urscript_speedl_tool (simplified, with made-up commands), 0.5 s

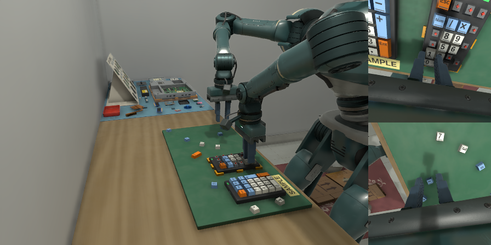R 134 343 902, 0 100 0, -98 -1 -22, 25. L 190 397 696, 5 100 1, -22 0 97, 19. Base. Camera 447, -1 37 93, 100 3 0

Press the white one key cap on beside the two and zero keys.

right: speedl(in_tool([0.000, 0.000, 0.000, 0.00, 0.00, 0.00]), a=5)
right: rq_move(198)
left: speedl(in_tool([0.009, 0.000, -0.006, 0.00, 0.08, 0.00]), a=5)
left: rq_move(210)
set_base([0.000, 0.000, 0.000])
